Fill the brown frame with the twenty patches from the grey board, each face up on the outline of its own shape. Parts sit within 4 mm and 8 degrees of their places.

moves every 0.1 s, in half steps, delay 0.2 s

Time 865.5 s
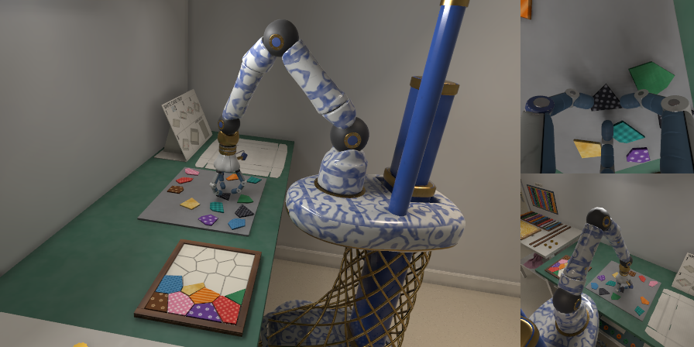C523 R482643534500600500536500407041t500471632i525514633m476514633e515510507

hold
hold
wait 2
R499508498500502500500
R498516494
R497520497e492512512
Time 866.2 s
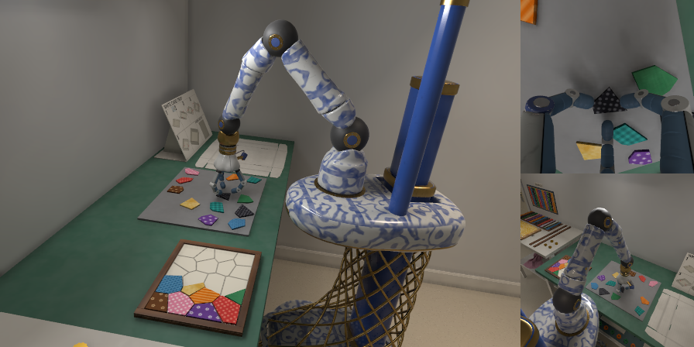C523 R482643535500600500535500406041t500471632i525514633m476514633e514511508

R499520498e494510518
R500512500e495506512
R500506500e497502505
Ri500501500
hold
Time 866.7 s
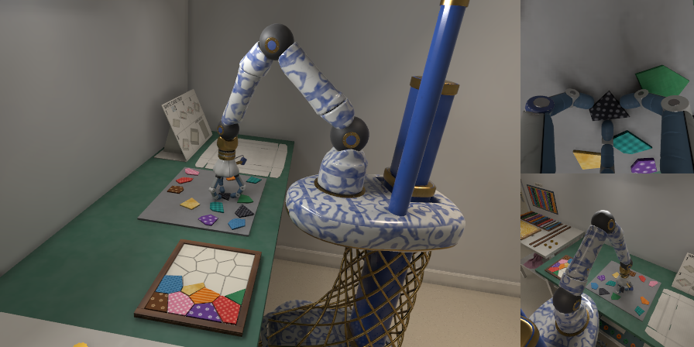C523 R481647534500600500535500406041t500471632i525514633m476514633e512513511

hold
Rt500505500i496498500m504497500
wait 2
Rt500498500i500500501m500500501
Rt500500499i498499499m502499499
Rt500502499i496498498m504498498
hold
R500502500i496498498m504497498
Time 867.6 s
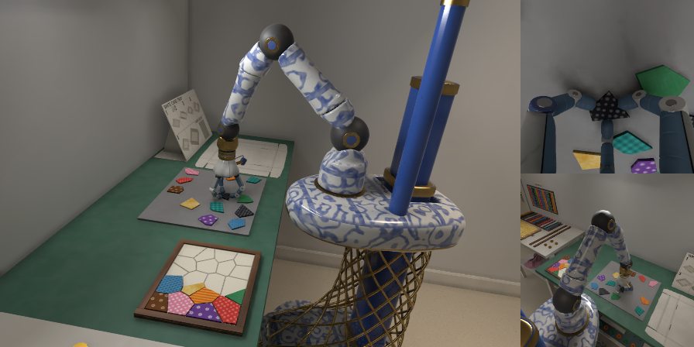C523 R481648534500600500535500406034t500474632i522512632m479512632e512513511

Ri496498499
hold
R500500500
R500494500
R500484497500502500500
R498470491500508500500t500504499i496498498m505498498
R495468475502522499500
R490476454500540497500
